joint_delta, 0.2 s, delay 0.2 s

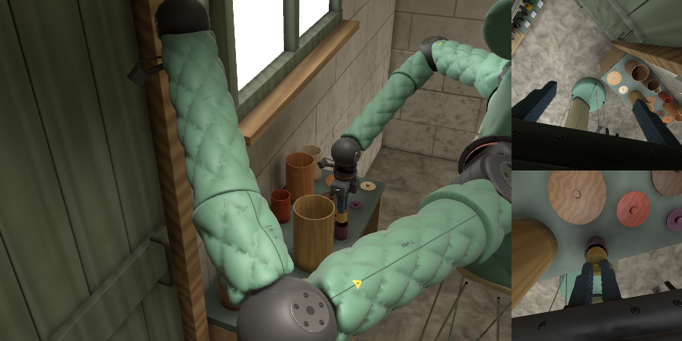R joints 73 55 -107 128 62 -73 79, 525 -205 120, 0 0 -100, 0 -100 0, 13. L joints 123 74 -88 115 -66 116 -98, 564 459 718, 0 0 -100, 58 -81 0, 110. Torso joints 770. Camera 23 1156 1220, 43 -71 -55, -87 -49 -4

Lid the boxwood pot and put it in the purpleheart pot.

R486494494494472504510487
